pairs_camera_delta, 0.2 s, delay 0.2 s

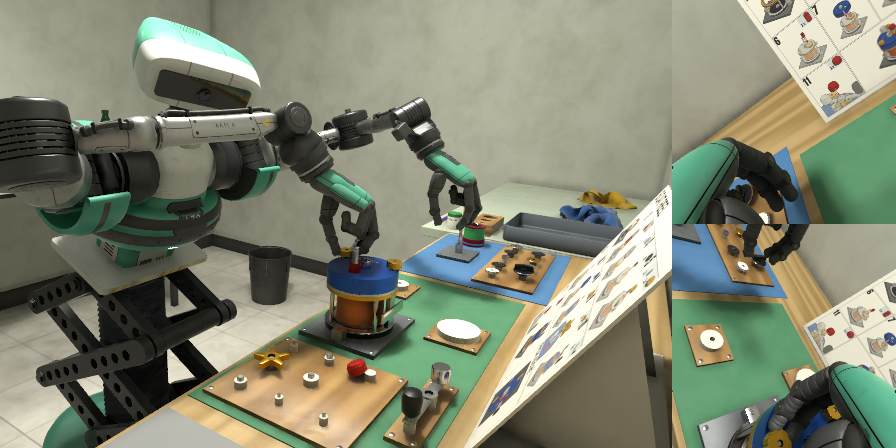R 16 40 806, -6 97 25, 99 3 12, 14, tips 14 32 123, 23 62 124, 5 61 124, -9 40 59, -21 40 53. L 223 -6 961, -5 97 25, -89 -16 42, 29, tips 15 -24 124, 24 -69 125, 6 -69 125, -10 -40 66, -22 -40 59. Base. Camera 356, 5 -97 -25

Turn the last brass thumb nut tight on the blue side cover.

R: position x=+3 y=+0 z=+1 rotation rx=-3.2 ry=+47.5 rz=+12.5 grip=-14 thumb thumb_x=+4 thumb_y=+28 thumb_z=-12 index index_x=-1 index_y=-12 index_z=-4 middle middle_x=+0 middle_y=-13 middle_z=-6 ring ring_x=-1 ring_y=+2 ring_z=-3 little little_x=+0 little_y=+2 little_z=-2 | L: position x=+0 y=+1 z=+1 rotation rx=+0.0 ry=+0.0 rz=+0.1 grip=+1 thumb thumb_x=+0 thumb_y=+1 thumb_z=+1 index index_x=+0 index_y=+0 index_z=+0 middle middle_x=-1 middle_y=+0 middle_z=+1 ring ring_x=+0 ring_y=+0 ring_z=+0 little little_x=+1 little_y=+0 little_z=-1 | base forward=+0 left=+0 turn_left=+0.0
